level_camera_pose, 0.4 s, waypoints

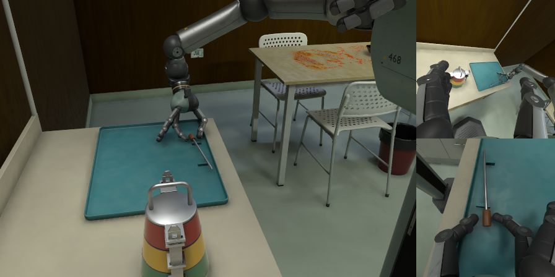R -53 544 1011, 23 72 -65, -94 -2 -35, 25, tips 0 -22 145, 23 103 129, 0 21 146, -23 103 129. L 166 34 475, -80 42 42, 27 -37 89, 126, tips 0 76 145, 23 -74 147, 0 -74 147, -23 -74 147. Base. Camera 565, 0 48 88, 100 0 0
R487636503523572435406498465025t500500500i500500500m500500500r500500500 L542508369420542542527463589126t500500500i500500500m500500500r500500500 B500500500

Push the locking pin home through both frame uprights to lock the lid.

R486637502522573435406497465026t500500501 L541508369420543542526463589126
